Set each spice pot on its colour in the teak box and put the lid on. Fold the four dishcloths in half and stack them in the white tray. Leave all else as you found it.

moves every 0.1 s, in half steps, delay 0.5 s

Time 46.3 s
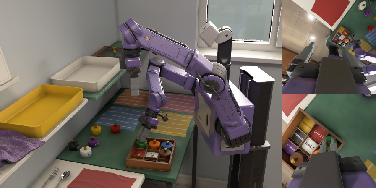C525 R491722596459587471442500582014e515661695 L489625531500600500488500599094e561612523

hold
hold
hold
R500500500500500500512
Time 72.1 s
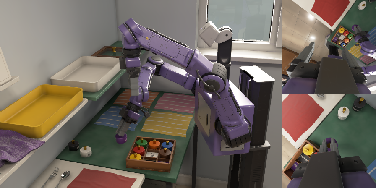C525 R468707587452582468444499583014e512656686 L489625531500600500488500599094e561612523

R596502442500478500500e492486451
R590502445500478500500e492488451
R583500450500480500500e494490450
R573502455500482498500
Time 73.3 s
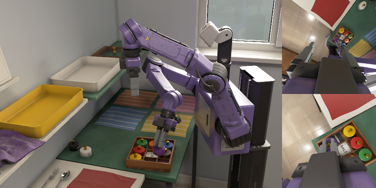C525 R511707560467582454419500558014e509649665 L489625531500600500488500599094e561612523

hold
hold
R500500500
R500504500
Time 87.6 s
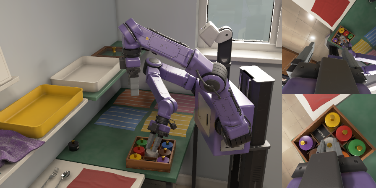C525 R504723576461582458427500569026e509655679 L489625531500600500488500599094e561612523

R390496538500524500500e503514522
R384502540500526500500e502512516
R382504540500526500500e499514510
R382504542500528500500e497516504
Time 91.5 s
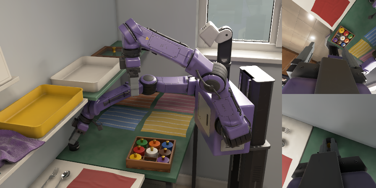C525 R404724601445582487477500597014e503672656 L489625531500600500488500599094e561612523

R604488463500482500500
R608486463500482500500
R608482463500482500500
R608478461500482498500e511474527
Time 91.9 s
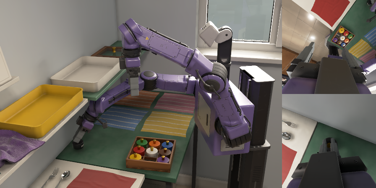C525 R412720598444582485473500596014e503669662 L489625531500600500488500599094e561612523

R606472459500480498500e511478523
R604466457500478498500e510476517
R602462458500478500500e511470511
R601460456500478500500e511470505
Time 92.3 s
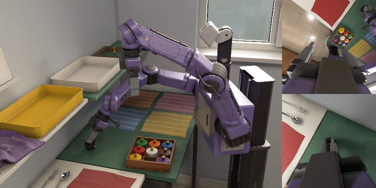C525 R429718592446581479464499593014e505664671 L489625531500600500488500599094e561612523

R601462454500480500500e508474499
R603470453502480498500e507474495
R603478453502480498500e505478489
R605488451500478500500
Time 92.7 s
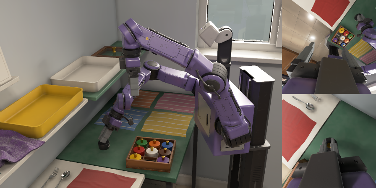C525 R447714585449582473453500588014e507659676 L489625531500600500488500599094e561612523

R605496451500478500500
R601500454500480500500
R597500456500482498500e499488472
R588500459500484498500
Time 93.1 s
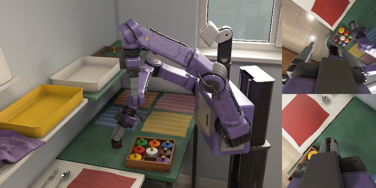C525 R464708577452582467443500582014e509654677 L489625531500600500488500599094e561612523

R580502462500484500500
R569506470500486500500
R559510473500488500500
R546516480500492500500
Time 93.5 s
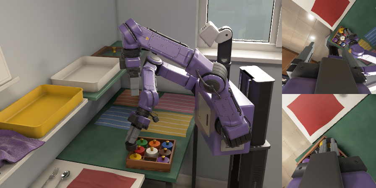C525 R481707569457582462433499575014e510650673 L489625531500600500488500599094e561612523

R532522484500494500500e494508483
R519524492
R510522497
R504514500
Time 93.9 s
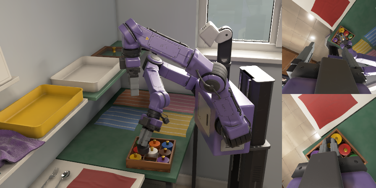C525 R495707563460582459427499569014e509648669 L489625531500600500488500599094e561612523

hold
R500502500
hold
hold
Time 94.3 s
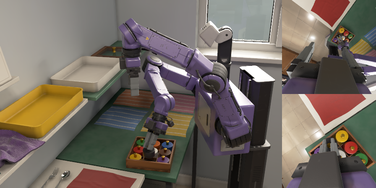C525 R500711560462582457425499566014e509649665 L489625531500600500488500599094e561612523

R500502500
R500506500
R500510500
R500514500
R500514502
R500514502
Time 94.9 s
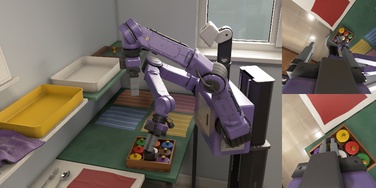C525 R500712560462582457425499566014e508649665 L489625531500600500488500599094e561612523

R500514500
R500514500
R500514500
R498514500
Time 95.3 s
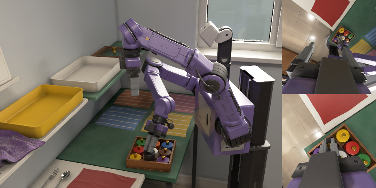C525 R500714560462582457425499566014e508650665 L489625531500600500488500599094e561612523

R498514500
R500514500e494516501
R500514502500500498500e494516503
R500514502
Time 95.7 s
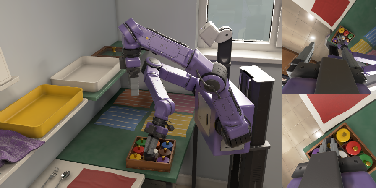C525 R500716560462582457425499566014e508651664 L489625531500600500488500599094e561612523

R500514500
R500514500
R500514500
R500514500
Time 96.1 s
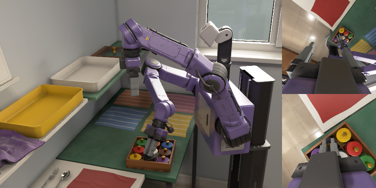C525 R500718560462582457425499566014e507652664 L489625531500600500488500599094e561612523

R500512502
R500510502
R500500500
hold
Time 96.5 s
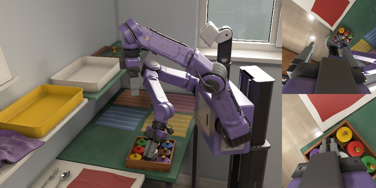C525 R500721560462582457425500566014e506654664 L489625531500600500488500599094e561612523

hold
hold
hold
hold
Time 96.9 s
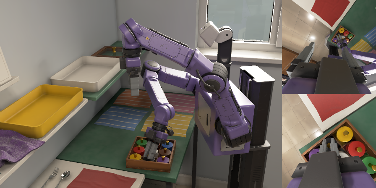C525 R500723560462582457425500566014e506655664 L489625531500600500488500599094e561612523

R500500502500500500512
hold
hold
R500498500
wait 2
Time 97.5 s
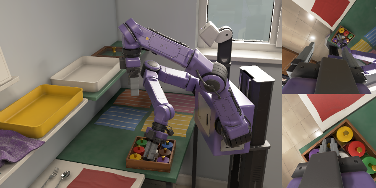C525 R500723560462582457425500566014e506655663 L489625531500600500488500599094e561612523

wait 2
R500494500e500496502 L500494500e500494500
R500482500e500484502 L500482500e500482500
R500466500e500468502 L500466500e500466500
R500450500e500452502 L500450500e498454502
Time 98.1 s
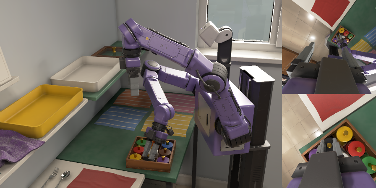C525 R500722560462582457425500566026e506655664 L489625531500600500488500599094e561612523

R502438500e502442502 L500436502e493448509
R500436500e502440502 L500434500e493446509
R500438500e502440502 L500436500e495446509
R500442500e500444502 L500442500e498446502
R500444500e500444502 L500446500e500446500
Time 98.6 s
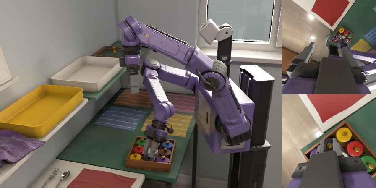C525 R500719560462582457425500566026e506652664 L489621531500600500488500599094e561610523

R500448500e500446502 L500448500e502446498
R500450500e500446502 L502448500e502446498
R500448500e500448502 L500446500e500448500
R500448500e500448502 L500448500e500448500
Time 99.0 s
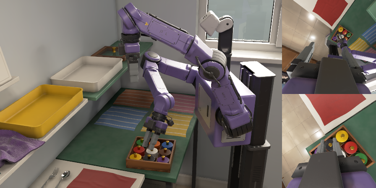C525 R500709560462582457425500566026e507642664 L489612531500600500488500599094e560601525

R500448500e500448502 L500448500e500448500
R500450500e500450500 L500450500e502448498
R500456500e498452500 L500456500e505446493
R502468500e498464498 L500468500e509454489
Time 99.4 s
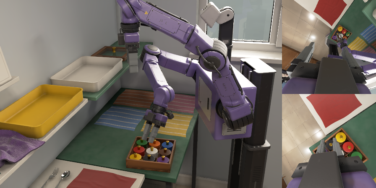C525 R500699560462582457425500566026e507633664 L489602531500600500488500599094e560591525

Re498478498
hold
hold
hold
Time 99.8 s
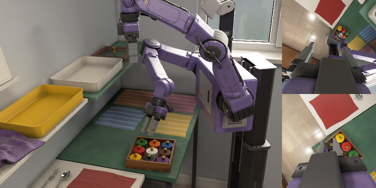C525 R500690560462582457425500566026e507624664 L489593531500600500488500599094e560583525

hold
hold
R499492508
R496484519500502500500
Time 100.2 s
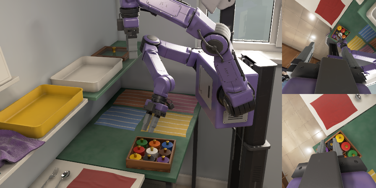C525 R500688560462582457425500566026e506620664 L489590531500600500488500599094e561577523

R492472533502506498500
R489462546504508498503
R487452560503510496500 L502498502
R487442572505512495500e526474567
R484432585505514495500
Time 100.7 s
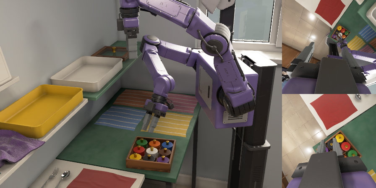C525 R500687561462582457425500566026e506620664 L489590531500600500488500599094e561577523

R481424593505516493503
R480420599507516493500
R478418601507518493500e551478585
R480418601507518493500e552486580 L500500500
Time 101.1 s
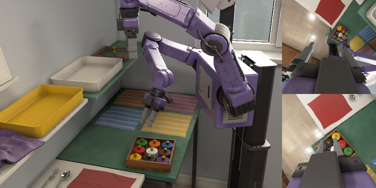C525 R498682567462583460428500569029e509616670 L489590531500600500488500599094e561577523

R478418601507518493504e554490576
R478418601507518491500e555492570
R478416601505518491500e554496562
R478416601505518491500
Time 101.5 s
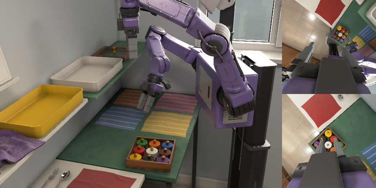C525 R495670582461585465434501575032e515611685 L489590531500600500488500599094e561577523

R478418601505516491504
R478420603507516493500
R476422606507518491500
R475424608505518493500e538504532
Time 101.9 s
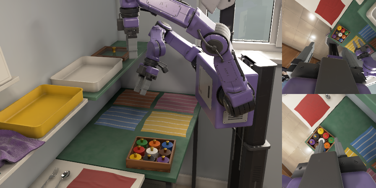C525 R492656599462588472442500581036e524609698 L489590531500600500488500599094e561577523

R471430610505518491500e534508530
R469438612503518494500e529512527
R466444615503518494503e529510523
R464454619503516496500e525514523
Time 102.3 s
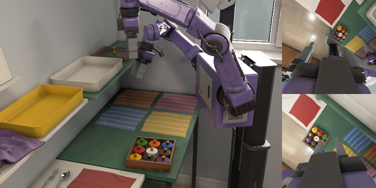C525 R488642617464590478450501586040e533609707 L489590531500600500488500599094e561577523

R460462622503516496500e523516521
R457474624503516496500e519520520
R453486625502516498500
R451496625502514500500
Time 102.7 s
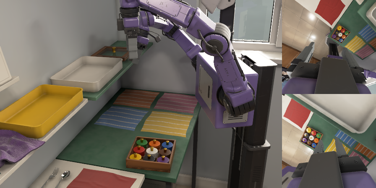C525 R484630635466592483459501591040e540610713 L489590531500600500488500599094e561577523

R448504623502512500500
R448508623502512500500
R450510623502512500500
R450510621502512500500
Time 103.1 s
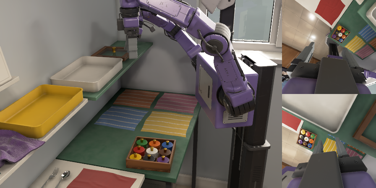C525 R478624652467593487466501594043e544613717 L489590531500600500488500599094e561577523

R452510617502512500500
R455514608502512500500e492516503
R459518598502512502500
R464526583502510502500
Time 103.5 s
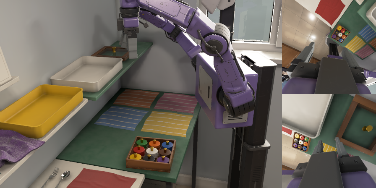C525 R469623675467594490474501597043e546617720 L489590531500600500488500599094e561577523

R468532570502508502500
R474540553500506500500
R480546539
R487546522
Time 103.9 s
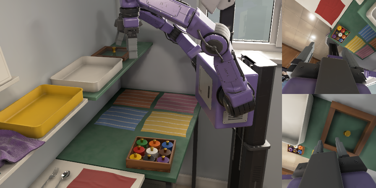C525 R462625693467594492479501598043e546619721 L489590531500600500488500599094e561577523

R491542509
R494534503
R498524500
R500514500
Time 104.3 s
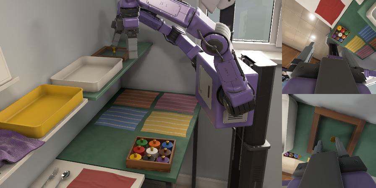C525 R456629706466594494485500599043e545622721 L489590531500600500488500599094e561577523

hold
R500502500
hold
R500500500500500500460
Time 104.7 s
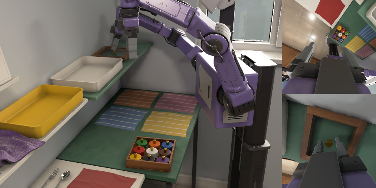C525 R454637710466594494486501599043e546625722 L489590531500600500488500599094e561577523

R500500500500500500460
R500500500500500500468
hold
hold
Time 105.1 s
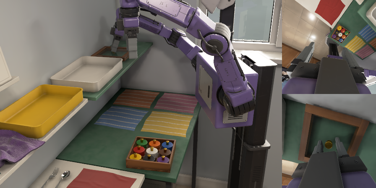C525 R454639710466594495486501599043e547626723 L489590531500600500488500599094e561577523

hold
R500492500
R500482500
R502468498
R503456496
R507442493
R509434489
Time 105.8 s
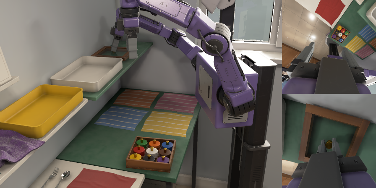C525 R454639710466594494486501599023e547626723 L489590531500600500488500599094e561577523

R513430474
R521432455e492474485
R530446430
R537464409
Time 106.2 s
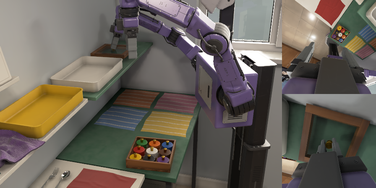C525 R454635710466594494486501599023e546624722 L489590532500600500488500599094e561577523

R544482394500498500500
R547492388
R549498385
R549500385500498500500e502488496
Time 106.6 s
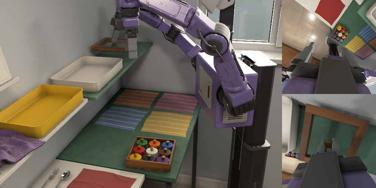C525 R456624706466594495486501599023e544619719 L489590531500600500488500599094e561577523

R549500385e497484492
R548500383e492480487
R548500383
R548498383500498500500
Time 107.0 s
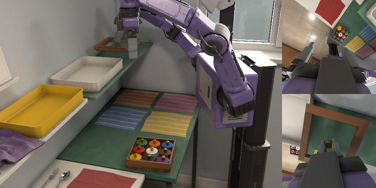C525 R463621688466594495486500599023e545616719 L489590531500600500488500599094e561577523

R548498383
R548498383500496500500
R547500386e484460464
R547500386e479460458
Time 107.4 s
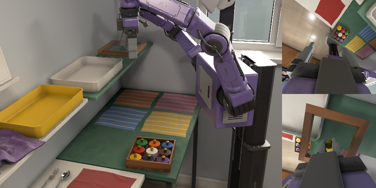C525 R470621669466594495485500599023e545614718 L489590531500600500488500599094e561577523

R547500386
R548500383
R547506386498498500500
R547512386e479460440
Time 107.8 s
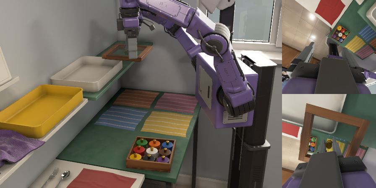C525 R477621652466594495484500599023e544607713 L489590531500600500488500599094e561577523

R543530392
R538548399500496500500
R531570410
R527584420e464496454
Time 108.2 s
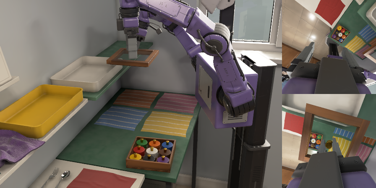C525 R486621631466594495484500599023e540600705 L489590531500600500488500599094e561577523

R524596431
R521602439498496498500
R517606444e459514459
R515608444e456516455
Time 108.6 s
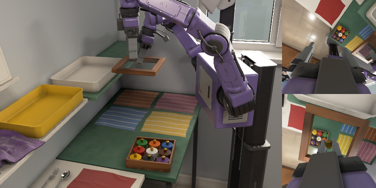C525 R493627613466594494483500598023e537593695 L489590531500600500488500599094e561577523

R515608444500498500500e455518447
R517608444500496500500e457518441
R518608445e458522437
R518608447e460524434
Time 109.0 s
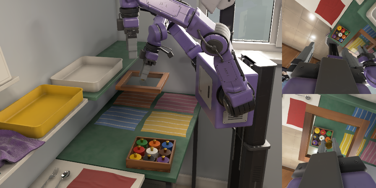C525 R496641602466594494482500598023e531593688 L489590531500600500488500599094e561577523

R516610452e460528432
R515610454500498500500e462534432
R511608460e464536436
R510604467e469540441
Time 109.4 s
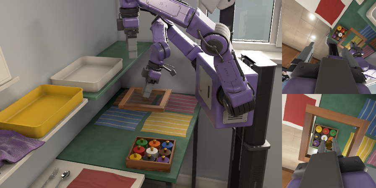C525 R499661591466594493480500598023e524595679 L489590531500600500488500599094e561577523

R507596475498498500500e472540451
R506590481e476540455
R505580487e480538464
R505574493500498500500e482536470
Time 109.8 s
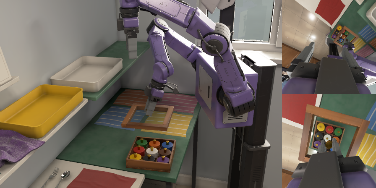C525 R501678584466594493479500598023e517600667 L489590531500600500488500599094e561577523

R503564496e485534476
R502556498e487530479
R500546500
R500538502
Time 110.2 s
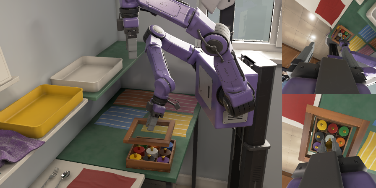C525 R503695579466594492479500598023e512606658 L489590531500600500488500599094e561577523

R502528502
R502520500
R502510500
hold
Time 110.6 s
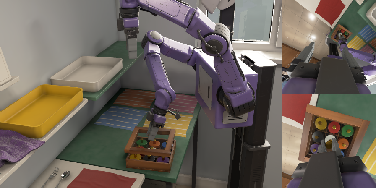C525 R503708578466594492478500598023e509612653 L489590531500600500488500599094e561577523

hold
hold
R502498502
R504500502
